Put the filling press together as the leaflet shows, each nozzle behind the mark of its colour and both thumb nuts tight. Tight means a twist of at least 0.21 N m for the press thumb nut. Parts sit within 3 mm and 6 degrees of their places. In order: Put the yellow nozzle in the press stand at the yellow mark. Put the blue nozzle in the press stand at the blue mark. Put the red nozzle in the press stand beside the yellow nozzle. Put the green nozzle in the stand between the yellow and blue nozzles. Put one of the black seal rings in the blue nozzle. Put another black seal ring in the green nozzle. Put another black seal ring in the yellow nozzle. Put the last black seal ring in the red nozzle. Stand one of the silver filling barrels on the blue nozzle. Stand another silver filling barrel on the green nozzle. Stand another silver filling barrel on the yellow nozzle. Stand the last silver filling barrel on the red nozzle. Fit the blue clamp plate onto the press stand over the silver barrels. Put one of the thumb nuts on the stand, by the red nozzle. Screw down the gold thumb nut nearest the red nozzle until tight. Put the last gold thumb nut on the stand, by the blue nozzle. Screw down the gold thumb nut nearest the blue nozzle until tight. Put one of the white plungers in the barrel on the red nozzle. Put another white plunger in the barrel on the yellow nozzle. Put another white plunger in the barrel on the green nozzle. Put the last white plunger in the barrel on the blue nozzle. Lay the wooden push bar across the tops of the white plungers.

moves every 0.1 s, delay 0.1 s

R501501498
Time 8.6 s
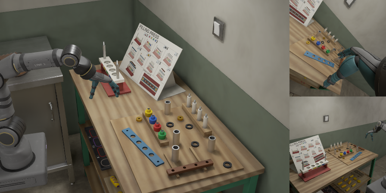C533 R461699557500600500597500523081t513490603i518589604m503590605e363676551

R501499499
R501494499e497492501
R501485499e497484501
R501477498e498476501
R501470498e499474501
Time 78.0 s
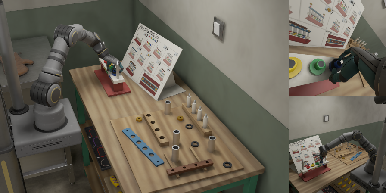C533 R461749693501600505595500468019t514517591i514560591m505537553e415668625

Ri500501500
Rt500498500i500502500
Rt500498500i500502500
Rt500497500i500503500
Rt498493500i499507499m500499503
Rt498495500m500500505
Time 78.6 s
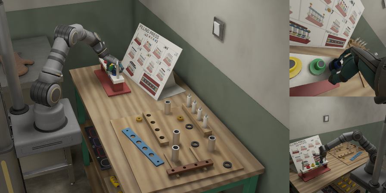C533 R461749693501600505595500468024t514514591i514563592m505537553e415668625

Rt499497500i499504500m500500506
Rm500500505
R500495498m500500504
R501484497t501501500m500500503
R509475496501502500500m500500502
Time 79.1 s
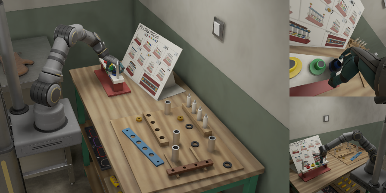C533 R461749693501600505595500468031t512510591i513569592m505537561e415667625

R523470493502506498500
R539473490503510497500
R552479486504512496500
R559484484504513496500
R562488481504513495500
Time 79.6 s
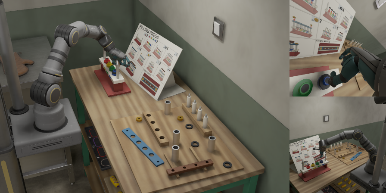C533 R475738690505600508591499458030t513510591i513569592m505537562e419667623

R561491477504514495500
R558495471504514495500
R555498464504513495500
R552501458504513495500
R548504454504513495500e520509493
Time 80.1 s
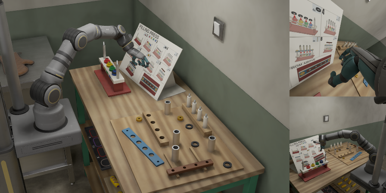C533 R500735679514598512580496440030t513510591i513569592m505537562e427672622

R545507451504514495500
R542509448504514495500
R540510446504514494500
R537511445504513495500
R535512444504513495500
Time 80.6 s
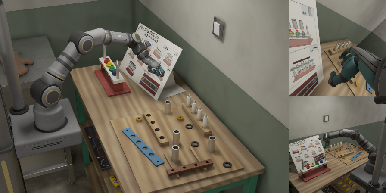C533 R520738659523596514566495425030t513510591i513569592m505537562e434673617

R534513443504514495500
R533514442504514495500
R532515442504514495500
R532514442504513495500
R531515443504513495500
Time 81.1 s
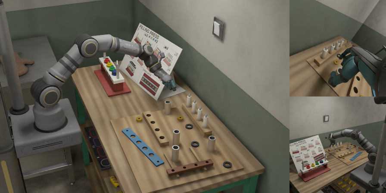C533 R535743635533594514549496413030t513510591i513569592m505537562e440675612

R532515442503514495500
R531519444504514495500
R530524446504514495500e524528488
R526532452504513495500
R522539459503512495500
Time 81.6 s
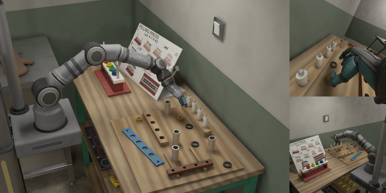C533 R549751612541590511530498405030t513510591i513569592m505537562e450685606

R515542470503510496500
R509540481
R504531491
R501518495
hold
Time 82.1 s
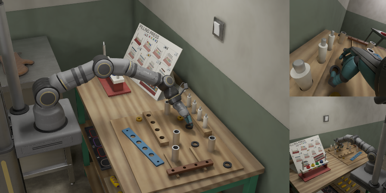C533 R555767602546588509520500402030t513510591i513569592m505537562e455696605

hold
R499501499
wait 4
R499501499
hold
hold
R498506500
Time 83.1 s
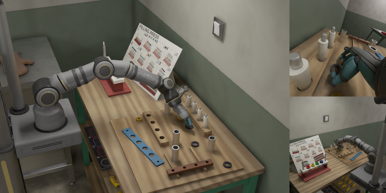C533 R555768602546588509520500402030t513510591i513569592m505537562e455696605

R497512501
R497516501
R498515500
hold
R499505498
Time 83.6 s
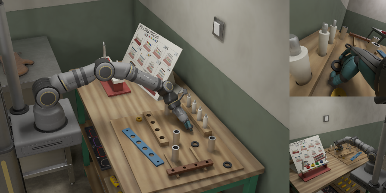C533 R554772602546588509520500402029t513510591i513568592m505537562e456699606

Rt499500500
hold
Rt498499500
hold
Rt500506500i501495500
Rt500505500
Ri500495500
Rt499504500i500495500
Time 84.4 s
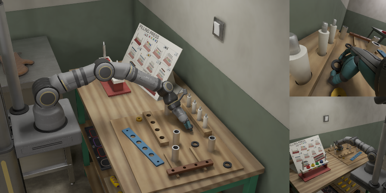C533 R554773602546588510520500402025t514513591i514564591m505537562e456699605

Ri500495500
Rt499503500
Rt499503500i500495500
Rt499501500i500498500
Rt499506499i501493498m500500498
R499503499t500512497i502489495m500500497
R499500499t500513497i502488495
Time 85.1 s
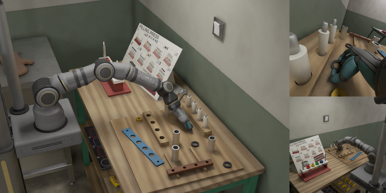C533 R554773602546588509520500402019t514516590i514559591m505537561e456699606

R499496499t500515496i502486494m500500497
R499487500
R498475502500499500500t500513496i502487495m500500497
R493464509500497500500t500508497i501491497
R487457519500493500500t500506498i501493498m500500497
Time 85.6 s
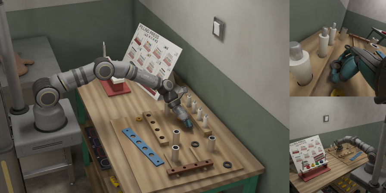C533 R554767603546588510520500402019t514517591i514559591m505537557e454694606

R480457532500490500500t500507498i501492498
R474461542500488500500t500508497i501490497m500500498
R470469549500487501500t500510497i502489496m500501498e474468512
R468476553500487501500t500511496i502488495e475474512
R467481555500487501500t501513495i503486494
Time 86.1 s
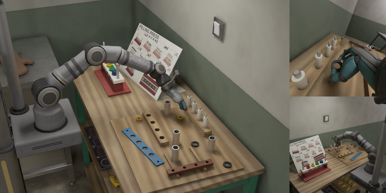C533 R545751619544588516535500406019t514517591i514559592m505537553e444678610

R467483556500487500500t501514495i503485493
R466484557500486500500
R466484556500486500500t501513496i502486494
R466484556500487500500t501511496i501488495
R466484556501487500500t500507498i500492497m500500499
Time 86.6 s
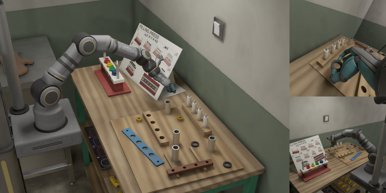C533 R530743644540588525553499415019t514517591i515559592m505538553e434670614

R464485556501487500500t500506497i500493497
R463486555500487501500
R461486554500487500500
R460487553500486500500
R458489551500486500500
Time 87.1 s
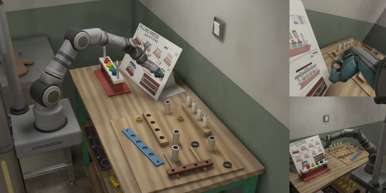C533 R515737669534588532568500427019t514517591i514560592m505538552e426668618

R456490549500486500500
R452492547501487500500e488501511
R449494544501487500500
R445497539501487500500
R441500534500487500500
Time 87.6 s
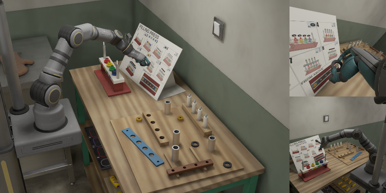C533 R495733690528588538581500442019t514517591i514560592m505538552e419666621

R438504527500487500500
R436507522500487501500
R437510518500487501500
R439513516500487500500t501507498i502490497
R449517512500489500500t501506498i502491497
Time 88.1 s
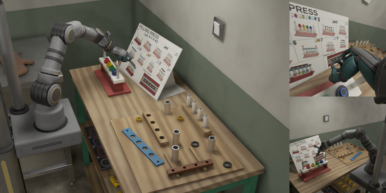C533 R469736702519588543591500459019t514517591i514560592m505538552e410662621

R463523508500492500500t500505498i501492497
R478522504500495501500
hold
hold
R499502498
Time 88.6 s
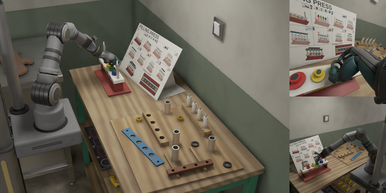C533 R456743706515588544595500468019t515517591i514559592m505538552e408663622

hold
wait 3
R500499498
hold
hold
hold
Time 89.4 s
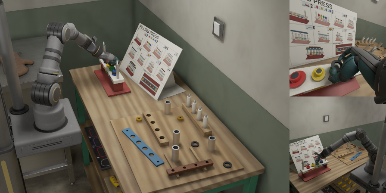C533 R456743705515588544595500468019t515517591i514559592m505538552e408663622

R500502498501500500500
R500503498502500500500
R499505498
R499506498
R499507498
R499507498
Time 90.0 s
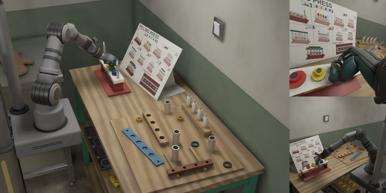C533 R456745705515588546595501468019t515517591i514559592m505538552e408663623

R499508498
R499508498
R499508498
R500507498
hold
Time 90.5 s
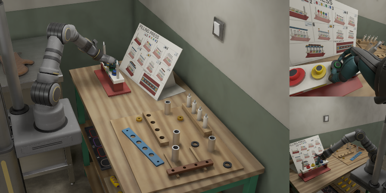C533 R456748706515588546595501468019t515517591i514559592m505538552e408664624

R500502498
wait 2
Rt500503499i501496499
Rt499500500i500499500
Rt500499500i500501500
Rt500498500i500502500
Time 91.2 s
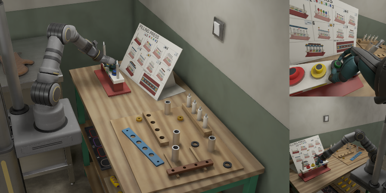C533 R456749705515588546595501468020t515516591i514561592m505538552e408665625

Rt500497500i500502500
Rt500497500i500503500
Rt497493500i499508499m500499504
Rt497496499i499507499m500498506
Rt498498499i499504499m500498506
Rt501500500m500500505
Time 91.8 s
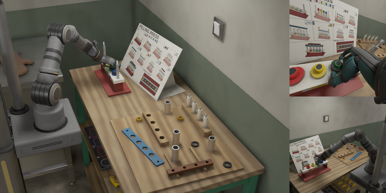C533 R456749705515588546595501468029t512510591i513569591m505536557e408665625

R500494498t501500500m500501504
R500484497m500501503
R508473494499499501500m500500502
R520467487498499501500
R534466481497499501500m500500501
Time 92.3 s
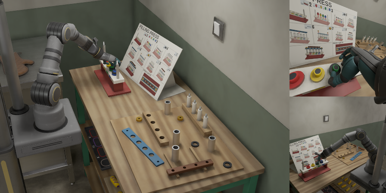C533 R459742704514588545595501468030t513510591i513568591m505536562e409662621

R546470475496499501500
R552474471495499501500
R556476469495499501500
R556477467495499501500
R555481465495499501500
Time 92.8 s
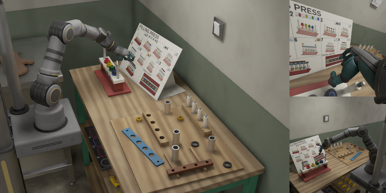C533 R480730693512591539595501470030t513510591i513568591m505537562e415659613

R553486461495499501500
R550491456495499501500
R548496452495499501500
R545500449495499501500
R542505446495500501500
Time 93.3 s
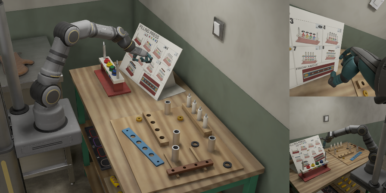C533 R502727675509594532596500471030t513510591i513568591m505537562e421658607

R539509445495500501500
R537512443495499501500
R535514443495499502500
R534515442495499502500
R532517442495499501500e520508486
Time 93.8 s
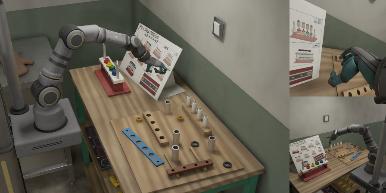C533 R518731651507597525596501472030t513510591i513568591m505537562e428659601

R531518441495499501500e520508486
R529520441496500501500e520509486
R528521441495500501500
R527522441495499501500
R527522441495499501500
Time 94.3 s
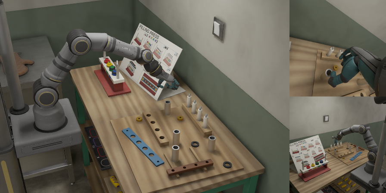C533 R531740627505598517596500473030t513510591i513568591m505537562e436663594

R527522441495499501500
R527522441495499501500
R526523441495499501500
R526523441495499501500
R526523441495499501500
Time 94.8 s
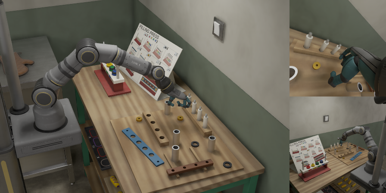C533 R543749602502599510597500475030t513510591i513568591m505537562e445670585

R526523440495500501500
R526523441495499501500
R525524443495499501500
R524525446496499501500
R520527456496500500500
